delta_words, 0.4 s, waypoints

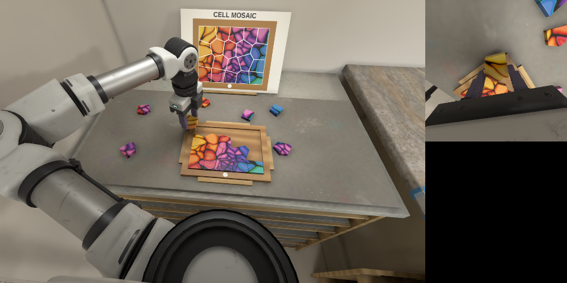R -76 463 439, 0 100 1, 47 0 88, 50. Base. Head 5 53. Camera 547, 0 80 60, 100 0 0

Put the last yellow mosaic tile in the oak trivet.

R right 46 down 18 near 8 ccw 22 close 6 B500500500 E499500
